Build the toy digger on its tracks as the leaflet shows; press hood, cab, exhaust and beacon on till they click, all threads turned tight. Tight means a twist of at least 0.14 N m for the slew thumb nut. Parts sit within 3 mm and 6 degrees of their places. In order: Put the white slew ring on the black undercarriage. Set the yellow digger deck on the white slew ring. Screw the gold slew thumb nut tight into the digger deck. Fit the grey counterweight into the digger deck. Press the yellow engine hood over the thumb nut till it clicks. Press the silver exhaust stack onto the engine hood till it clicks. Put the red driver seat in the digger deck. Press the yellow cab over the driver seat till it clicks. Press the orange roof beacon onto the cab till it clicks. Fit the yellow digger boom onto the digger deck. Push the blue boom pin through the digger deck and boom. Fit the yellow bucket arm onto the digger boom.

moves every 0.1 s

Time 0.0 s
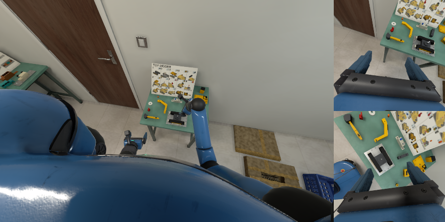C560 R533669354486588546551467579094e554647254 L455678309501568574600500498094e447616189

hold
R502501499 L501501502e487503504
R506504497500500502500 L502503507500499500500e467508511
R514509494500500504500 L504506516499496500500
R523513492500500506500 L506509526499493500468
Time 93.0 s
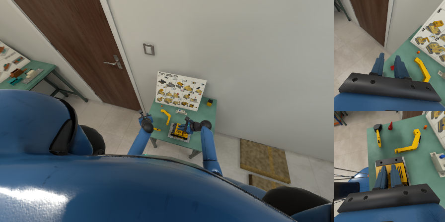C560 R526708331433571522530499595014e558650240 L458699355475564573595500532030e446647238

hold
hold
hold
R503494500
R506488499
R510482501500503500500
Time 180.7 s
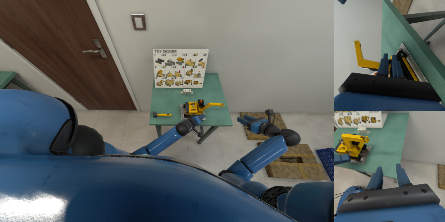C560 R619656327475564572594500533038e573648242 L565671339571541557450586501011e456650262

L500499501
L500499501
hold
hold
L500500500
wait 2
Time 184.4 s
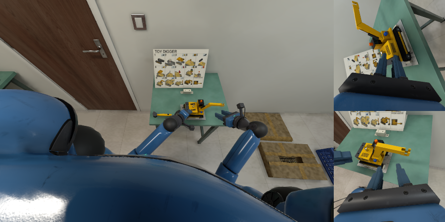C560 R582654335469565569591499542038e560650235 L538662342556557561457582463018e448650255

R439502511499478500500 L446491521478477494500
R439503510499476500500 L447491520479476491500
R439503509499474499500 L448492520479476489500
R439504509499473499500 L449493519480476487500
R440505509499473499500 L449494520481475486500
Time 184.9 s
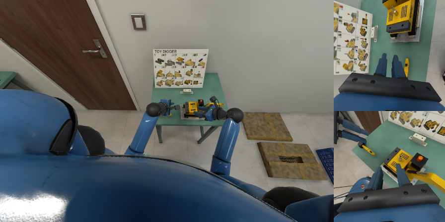C560 R548656341443567547563499577038e561649243 L509657353542572556497562422018e452650256

R441506509499473499500 L449495520483475484500
R441507509499474499500 L449495520485476483500
R442508509499475499500 L448496520486477482500
R443509508499476499500 L448497521488477481500
R448510508500480499500 L449498522491478481500
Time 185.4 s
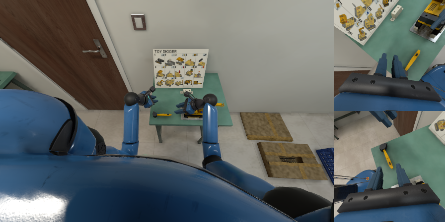C560 R515661345430570514521500598038e557645261 L480655364542573553550530419018e454650262

R455511507500485499500 L450499521493479481500
R468515505500490499500 L453499519495482484500
R479519503501494500500 L459500516497485487500
R488517501501497500500 L467501513498489490500
R494511500 L474501511499492493500
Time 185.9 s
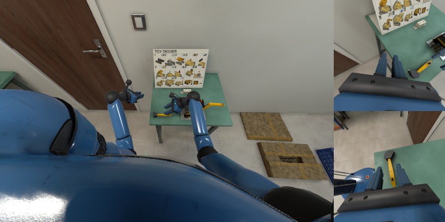C560 R499669348430571502503500600038e552642268 L456655374546566560578503438018e451650269

R498506501 L483500508500495496500
R499504501 L490500504500497498500
L495500502
hold
hold
hold
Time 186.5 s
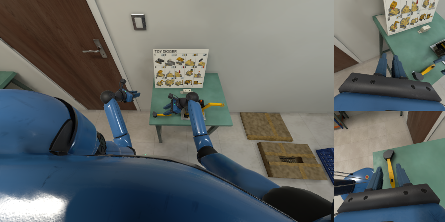C560 R498671348430571502503499600038e552642268 L451655376545564562581500442018e450650271

hold
R496505499
R492511500
R488518500500499500500
R485522500
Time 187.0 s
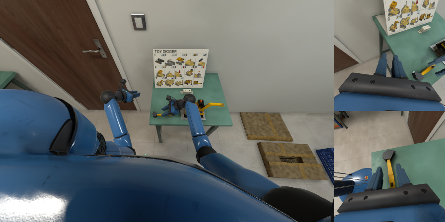C560 R494678348430571502502500600038e550642269 L451655376545564562581500442018e450650271

R486521500500499500500
R489517500
R492511500
R495507499
R498503500
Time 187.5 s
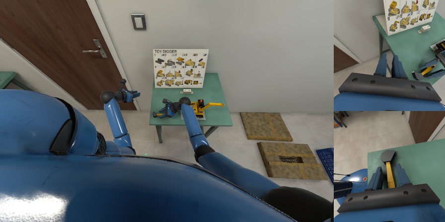C560 R489685348430571501501500600038e548641269 L451655376545564562581500442018e450650270

hold
hold
R500500500500500500469
hold
hold
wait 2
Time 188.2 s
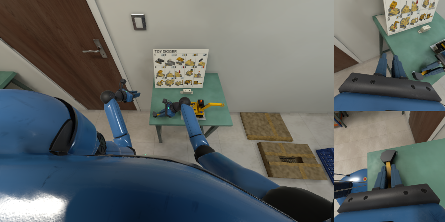C560 R489685348430571501501500600014e548641270 L451655376545564562581500442018e450650271

hold
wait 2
R500493499
R502486499501499500500
R508477495506497500500
R516471491512495499500
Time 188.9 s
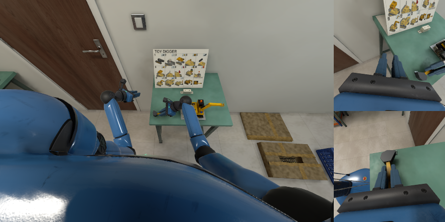C560 R491679347430571503499496600013e549642267 L451656376545564562581500442018e450650270

R529470485518492498500
R541472479522490497500
R547475478525488495500
R548477480526487493500
R550480484527487491500
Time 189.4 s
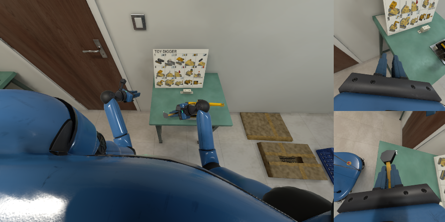C560 R512664337433572520479456587013e556648250 L451655376545564562581500442018e450650271

R551482487528486489500
R552485489528486486500
R553487492527486484500
R554490495526486483500
R555493498525486481500
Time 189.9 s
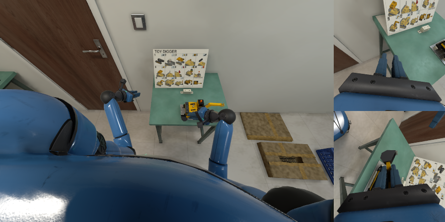C560 R541656331444571542445430545013e559650237 L451655376545564562581500442018e450650271

R556495502523486479500
R557498505522487477500
R558502509521487476500
R559505512519487475500
R559507515516487475500
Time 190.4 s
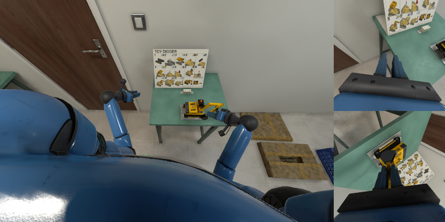C560 R572655334461571559412452501013e561650237 L451655376545564562581500442018e450650271

R559510518514488475500
R555512520512490477500
R550513520510492479500
R542513519507494483500
R531512517505495487500
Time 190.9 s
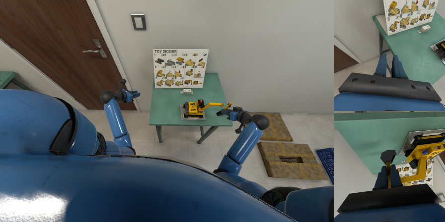C560 R600661344478570568403491477013e568649245 L451655376545564562581500442018e450650270

R512508512503497492500
R494503507
R488501504500500499500
R490500502
hold
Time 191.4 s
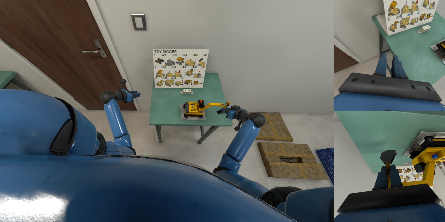C560 R600663348481570569403499474013e568648246 L451655376545564562581500442018e450650271

R499500500
hold
R499500500
hold
hold
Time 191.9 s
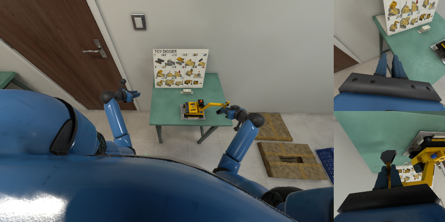C560 R599664348481570569403499474013e568648245 L451655376545564562581500442018e450650271

hold
R498499500
R496499500500501501500
R495500500
R496500501
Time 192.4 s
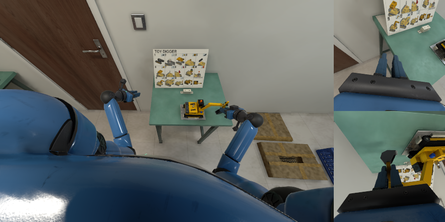C560 R598664348481570569403498475013e567649245 L451655376545564562581500442018e450650271

R497500502
R498499502
R498499502
R499499502
R499500502500502500500
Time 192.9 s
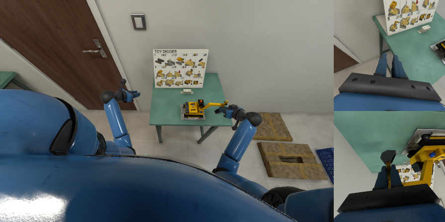C560 R597663349481570569403498476013e567649245 L451655376545564562581500442018e450650271

R499500502500505500500
R498500500500509500500
R498499498500513500500
R498499498499515500500
R498499498499513500500
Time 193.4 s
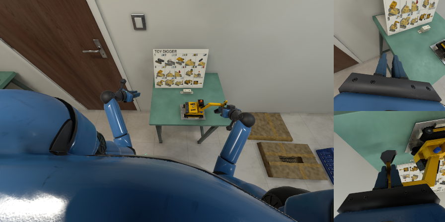C560 R596663349496571571400498497013e563649242 L451655376545564562581500442018e450650271

R498500499500509500500
hold
R500500500500501500500
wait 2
R499499500
R497500499500500499500
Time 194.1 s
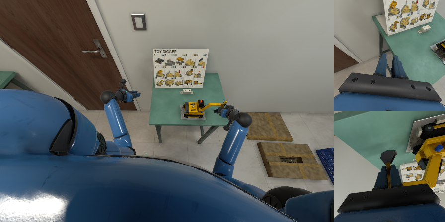C560 R595663349500571571400498503013e562650240 L451655376545564562581500442018e450650271

R496500499
R496500500
R497500500
R498500500
R498501500
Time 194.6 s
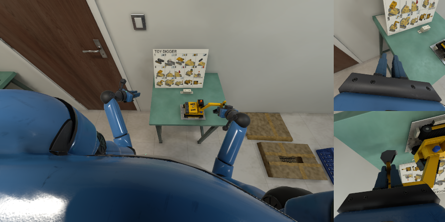C560 R593663349501571571400499503013e561650239 L451655376545564562581500442018e450650271

R499502500
R500503500
R500503500
R500503499
R500503499
